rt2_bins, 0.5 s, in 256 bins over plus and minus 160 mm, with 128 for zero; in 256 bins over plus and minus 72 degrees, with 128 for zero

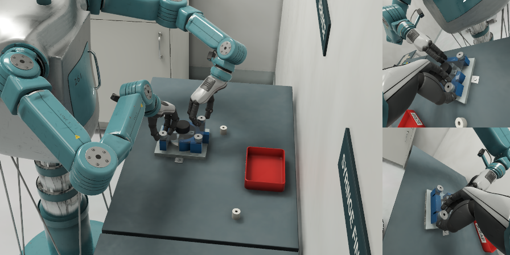R 367 -43 72, 0 0 -100, 58 82 0, 29, tips 15 25 125, 24 68 126, 6 69 126. L 473 46 71, 0 0 -100, 63 77 0, 28, tips 15 -25 125, 24 -68 125, 6 -68 125. Base. Camera 600 -1296 1062, -9 79 -61, 99 12 0

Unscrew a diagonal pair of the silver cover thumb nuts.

0 128 128 129 128 128 57 178 128 128 128 128 128 128 128 128 128 128 127 129 128 128 56 180 128 128 128 128 128 128 128 128 128 128 128 128
